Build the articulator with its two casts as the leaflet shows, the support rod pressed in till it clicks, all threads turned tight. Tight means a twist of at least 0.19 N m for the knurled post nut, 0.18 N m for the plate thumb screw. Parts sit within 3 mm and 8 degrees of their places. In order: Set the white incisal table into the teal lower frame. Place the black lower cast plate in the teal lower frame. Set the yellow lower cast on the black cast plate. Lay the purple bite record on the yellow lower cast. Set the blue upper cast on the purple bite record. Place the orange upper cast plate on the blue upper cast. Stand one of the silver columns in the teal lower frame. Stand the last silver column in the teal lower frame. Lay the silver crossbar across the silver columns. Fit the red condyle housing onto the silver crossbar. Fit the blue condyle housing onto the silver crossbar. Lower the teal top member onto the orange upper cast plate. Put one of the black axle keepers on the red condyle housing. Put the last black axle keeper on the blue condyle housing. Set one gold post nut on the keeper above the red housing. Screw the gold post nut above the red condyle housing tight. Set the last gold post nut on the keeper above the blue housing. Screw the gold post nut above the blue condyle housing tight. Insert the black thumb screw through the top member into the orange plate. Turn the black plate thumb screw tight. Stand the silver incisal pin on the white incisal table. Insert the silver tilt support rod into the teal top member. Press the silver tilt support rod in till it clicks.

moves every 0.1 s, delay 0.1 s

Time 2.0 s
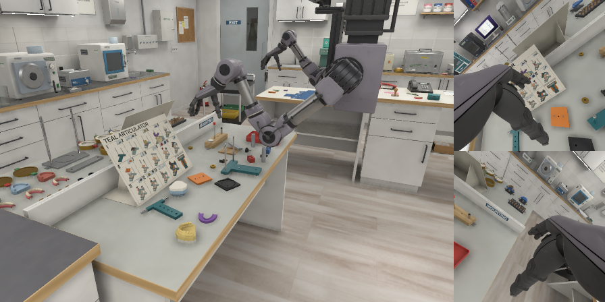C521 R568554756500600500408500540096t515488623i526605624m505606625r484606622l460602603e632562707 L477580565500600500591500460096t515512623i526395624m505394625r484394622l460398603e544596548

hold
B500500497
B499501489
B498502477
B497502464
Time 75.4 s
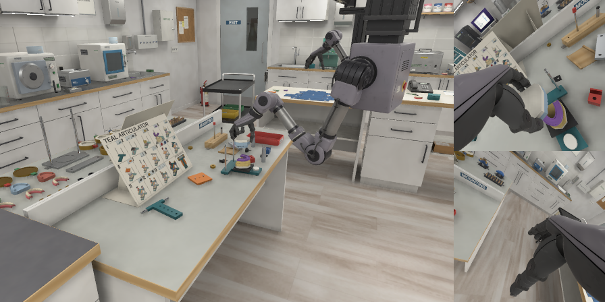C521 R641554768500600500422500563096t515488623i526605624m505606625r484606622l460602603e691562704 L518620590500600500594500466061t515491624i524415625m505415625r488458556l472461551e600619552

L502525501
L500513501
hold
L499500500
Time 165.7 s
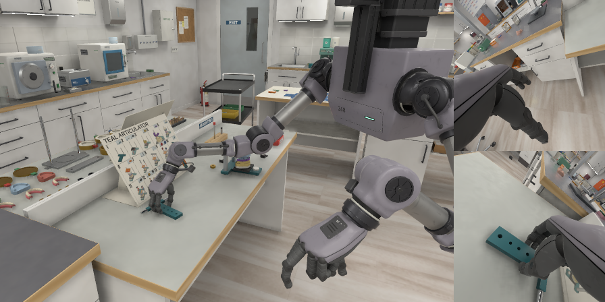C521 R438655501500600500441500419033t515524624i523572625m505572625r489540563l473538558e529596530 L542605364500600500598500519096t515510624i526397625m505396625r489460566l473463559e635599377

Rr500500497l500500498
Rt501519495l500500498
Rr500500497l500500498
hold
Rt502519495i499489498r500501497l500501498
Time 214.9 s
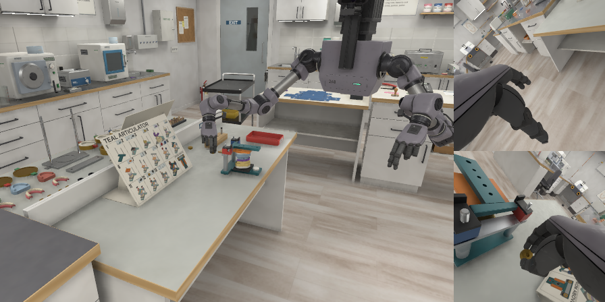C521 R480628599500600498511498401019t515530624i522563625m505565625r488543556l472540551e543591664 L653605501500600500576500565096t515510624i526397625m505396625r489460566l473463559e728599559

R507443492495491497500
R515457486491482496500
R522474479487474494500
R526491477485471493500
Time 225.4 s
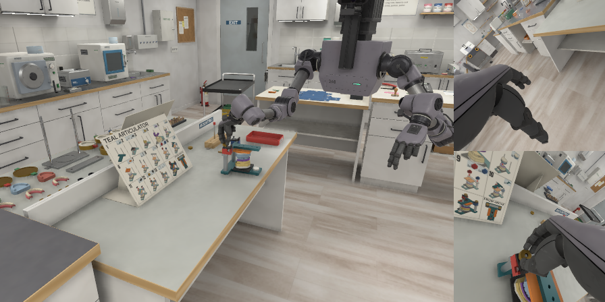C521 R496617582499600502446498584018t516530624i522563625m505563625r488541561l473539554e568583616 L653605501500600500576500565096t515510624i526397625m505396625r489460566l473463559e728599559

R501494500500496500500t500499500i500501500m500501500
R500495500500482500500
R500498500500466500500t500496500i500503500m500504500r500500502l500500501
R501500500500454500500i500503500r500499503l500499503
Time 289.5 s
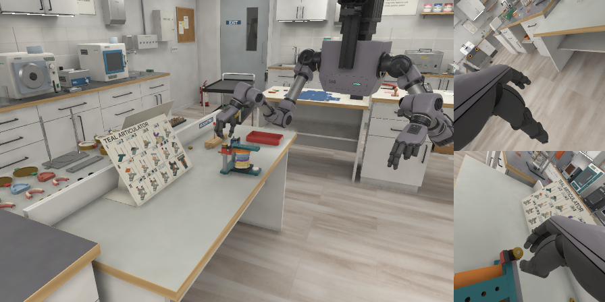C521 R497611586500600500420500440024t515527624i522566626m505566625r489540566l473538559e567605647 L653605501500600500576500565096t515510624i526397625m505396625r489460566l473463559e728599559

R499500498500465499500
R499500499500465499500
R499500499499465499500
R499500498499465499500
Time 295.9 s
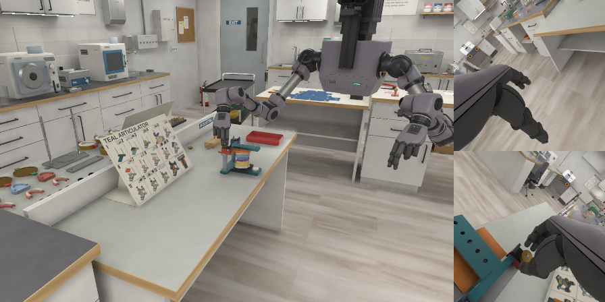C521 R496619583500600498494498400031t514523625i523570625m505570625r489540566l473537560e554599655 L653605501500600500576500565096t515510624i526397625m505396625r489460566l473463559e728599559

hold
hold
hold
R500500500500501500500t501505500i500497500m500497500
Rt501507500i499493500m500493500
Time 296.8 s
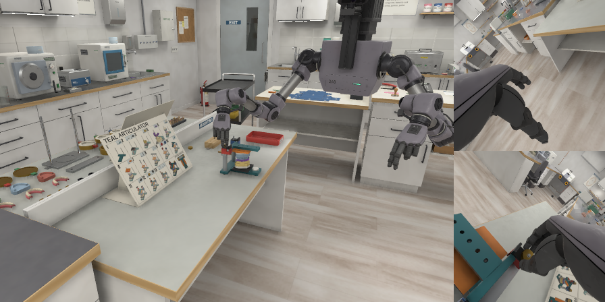C521 R496619583500600498491498400021t515528625i522563626m505565626r489540566l473537560e554600655 L653605501500600500576500565096t515510624i526397625m505396625r489460566l473463559e728599559

R500501500500518500500t503530488i499487495m500486493r500500497l500500497
R500500499500534500500t504534485i499485494m500483492
R499500499500547500500t505529488i499487495m500485493r500500497
R498500499500552500500t508533486i499486495m500483492r500500497l500500498
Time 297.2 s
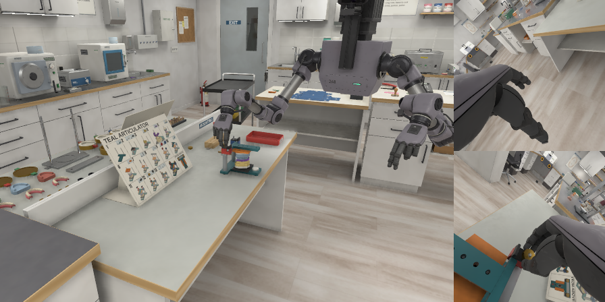C521 R497620583500600498452499412015t514532624i522560624m505565625r489540563l473537557e563605653 L653605501500600500576500565096t515510624i526397625m505396625r489460566l473463559e728599559

R497499500500551501500t506533485i499486495m500480491l500500498
R500499500501544501500t506528488i499491497m500480491r500500497l500500498
R501500501501527500500t502520490i500494497m500476488r500501497l500500498
R500500502501510500500t504521490i500494497m500473487l500501498
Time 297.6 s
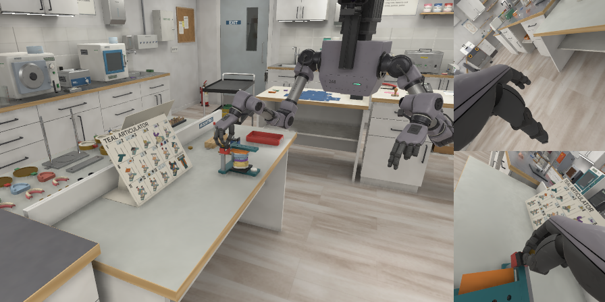C521 R496619582499600498411498454003t516542621i521551622m505568627r489540559l473537554e573607642 L653605500500600500576501565096t515510624i526397625m505396625r489460566l473463559e728599559

Rt503521491i499492497m500471486r500501498l500501498
Rt502523488m500477490r500501498l500501498
Rt502520490m500482492
Rt501516493i499491497m500485494r500501498l500501499
Rt500509497i500494498m500488496r500501499l500501499
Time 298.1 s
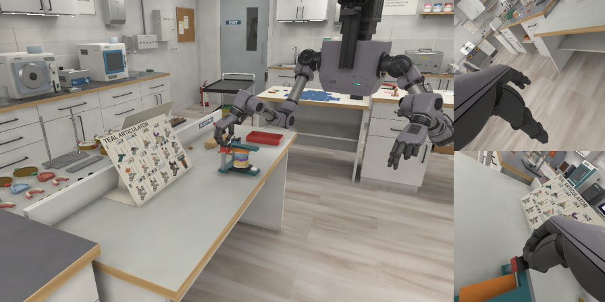C521 R495618582498600498410497456000t518546620i521555624m505561625r488542556l473539552e574606641 L653605500500600500576501565096t515510624i526397625m505396625r489460566l473463559e728599559

R501505503t499504499i500497499m500490497r500501499
R500506503t499500500i500498499m500492497l500501499
R500506503t498497501i500499500m500493497
R500506503t498495501i500501500m500494497
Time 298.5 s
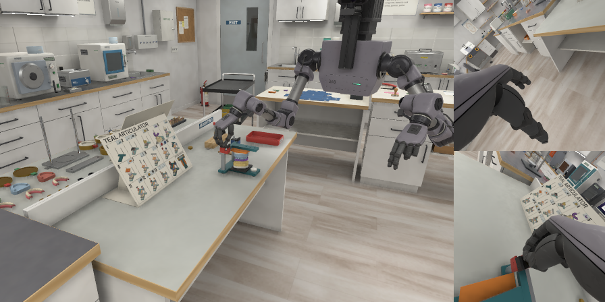C521 R495619581498600498410497456000t518545621i521556624m505563626r488543555l472540551e573606641 L653605500500600500576501565096t515510624i526397625m505396625r489460566l473463559e728599559

R501505502t497494502m500494498r500500501l500500501
R500504502t497493502i500501500m500494498r500499502l500499502
R498502500t498497501i500499500m500492497r500499503
R497497499t498503499i500496499m500490496r500499501
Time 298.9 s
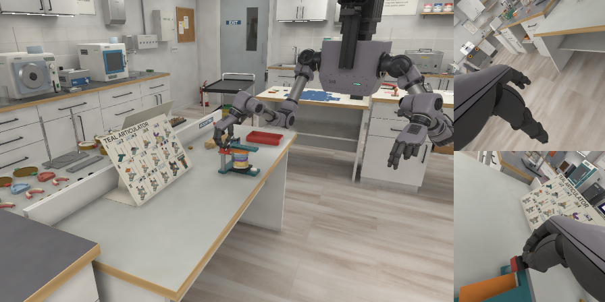C521 R494619581498600498410498456002t518542622i521557624m505562626r488542557l472539552e573606640 L653605501500600500576500565096t515510624i526397625m505396625r489460566l473463559e728599559

R498488500t498505498l500501499
R498480500t498505499r500501499
R499478500t499501500i500499500m500496499r500501499
R500482499t499490503i500505501m500504502r500498509l501497507
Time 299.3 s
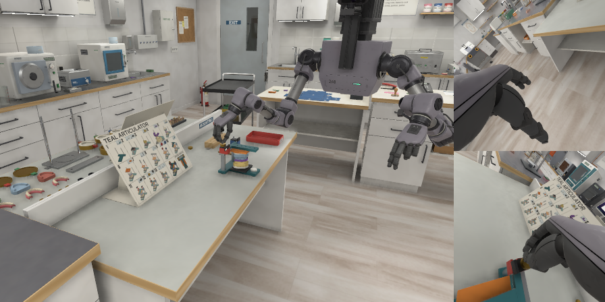C521 R493612580498600499410498456000t516543622i521555624m505554623r488543557l472540551e570603638 L653605501500600500576500565096t515510624i526397625m505396625r489460566l473463559e728599559

R500491500r500496508l501496507
Ri500504501r500498507l501498506
Rr500500503l500500503
hold
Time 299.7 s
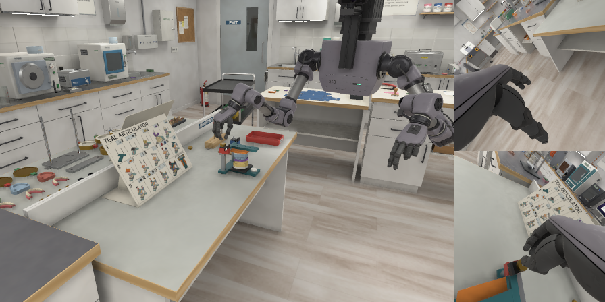C521 R494610580499600499410498456010t515534624i522560625m505559625r489540566l473537559e570602637 L653605501500600500576500565096t515510624i526397625m505396625r489460566l473463559e728599559

R500500501t500496500i500503500m500504500
R500500504500497500500t500493500i501507500m500508500
R500504507500495500500t500490500i501510500m500511500
R499510508500495500500t500492500i501508500
R499515507500496500500
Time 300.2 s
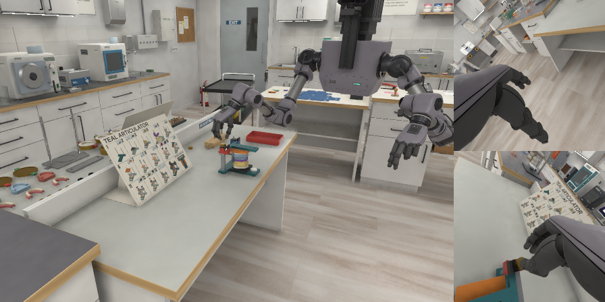C521 R493611582498600499412498452026t515527624i522568625m505568625r489540566l473537559e569604641 L653605501500600500576500565096t515510624i526397625m505396625r489460566l473463559e728599559

R500515504i500502500
R500514501
R500513500
R500510500
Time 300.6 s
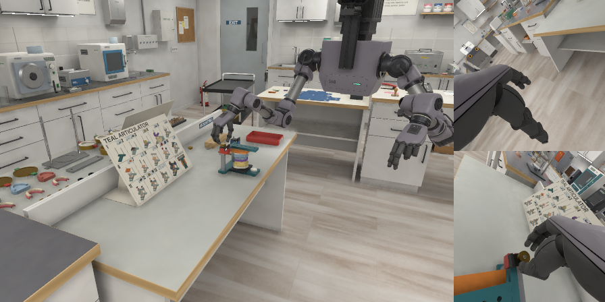C521 R493618584499600499414498449032t515523624i523571625m505570625r489540566l473537559e570606644 L653605501500600500576500565096t515510624i526397625m505396625r489460566l473463559e728599559

hold
R500502500
hold
hold
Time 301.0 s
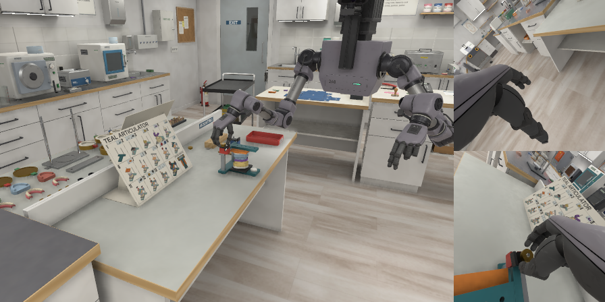C521 R493619584498600499414498450032t515523624i523571625m505570625r489540566l473537559e570606644 L653605501500600500576500565096t515510624i526397625m505396625r489460566l473463559e728599559

Rt500502500i500498500m500497500
R500500500500501500500t500506500i499494500m500494500
Rt500509500i499491500m500491500
Rt500502500i500499500m500499500
R500500500500501500500t501513496i500496498m500495497r500500498l500501498
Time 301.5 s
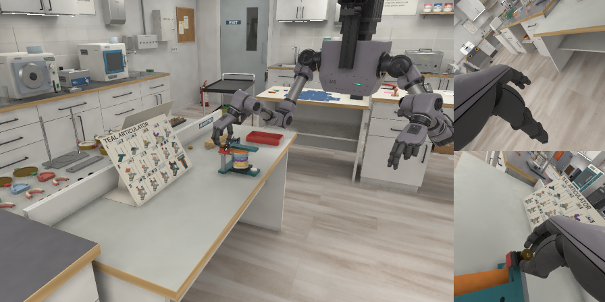C521 R493620584498600499413498450021t515528624i522564625m505564625r489540566l473537559e571606644 L653605501500600500576500565096t515510624i526397625m505396625r489460566l473463559e728599559

R500500500500498500500t503527490i499490496m500490494r500500497l500500497
R500500500500483500500t504536484i499484494m500484492
R500499500500466500500t504533485r500500497l500500498
R500499500500453500500t504534484i499483494m500484493r500500497l500500498
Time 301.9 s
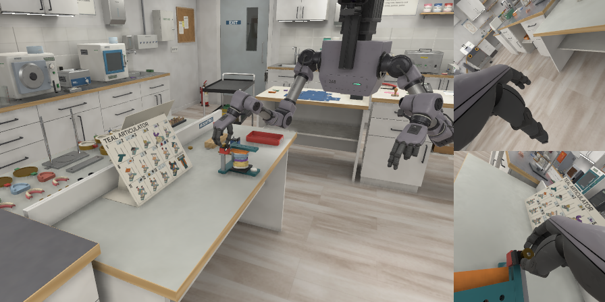C521 R493620584499600499427499432017t517532623i522564624m505563624r489540563l473537557e567606649 L653605501500600500576500565096t515510624i526397625m505396625r489460566l473463559e728599559

R500499499500448500500t502533485l500500498
R499498500499449500500t500532485m500483493r500500497l500500498
R499498501499456499500t498532486i499485495l500501498
R499498501499472500500t495531486r500501497l500501498
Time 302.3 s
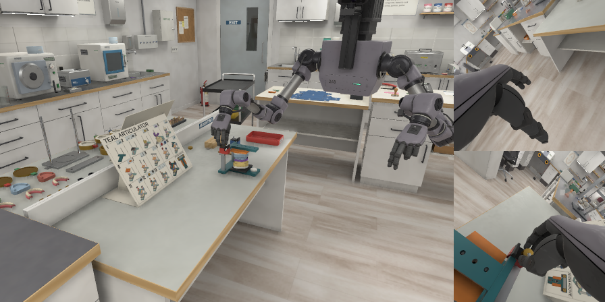C521 R494620584500600499487499401012t523535623i522561624m505563624r489540560l473538554e554599656 L653605501500600500576500565096t515510624i526397625m505396625r489460566l473463559e728599559

hold
Rt494528486i499491496m500483492r500501498l500501498
R495498500500500500500
Rt493527486r500501499
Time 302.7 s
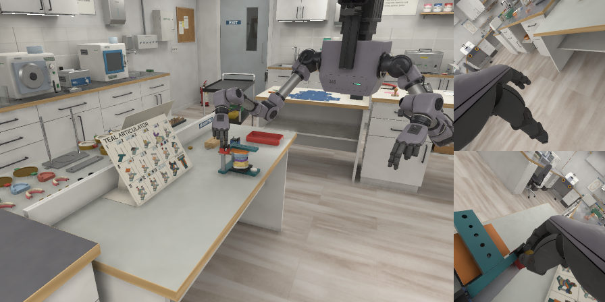C521 R495620584500600498497498400009t521536622i521557623m505563624r488541557l473539552e552598656 L654605501500600500576500565096t515510624i526397625m505396625r489460566l473463559e728599559

hold
R496498500t493528486i500492497r500501499l500501499
Rt494524489i500494498m500485493r500501499
Rt497510496i500497499m500493497
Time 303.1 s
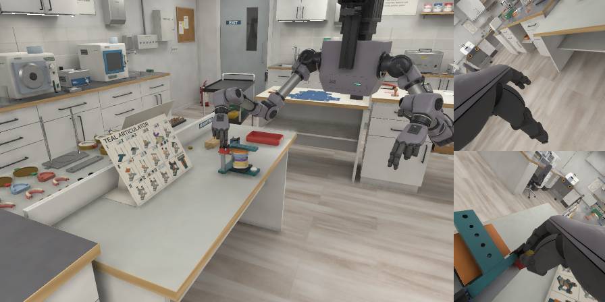C521 R495620584501600498497498400009t520536622i521557623m505563624r488542556l472540551e552598656 L653605501500600500576500565096t515510624i526397625m505396625r489460566l473463559e728599559

Rt501500500i500501500m500499500r500499501l500499501
Rt500499500m500501500r500499501
hold
Rt498500500i500501500m500501500
